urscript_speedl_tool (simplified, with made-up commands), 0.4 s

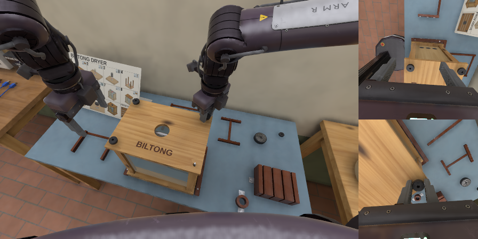R 91 429 326, 0 100 0, 72 0 69, 25. L -243 364 270, 0 100 -1, 28 0 96, 94. Base. Head -4 54. Camera 739, 0 81 58, 100 0 0

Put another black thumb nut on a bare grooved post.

right: speedl(in_tool([0.001, 0.000, 0.011, 0.00, 0.00, 0.00]), a=5)
right: rq_move(163)
left: speedl(in_tool([0.000, 0.000, 0.000, 0.00, 0.00, 0.00]), a=5)
left: rq_move(38)
set_base([0.000, 0.000, 0.000])
set_head([0.00, 0.00])
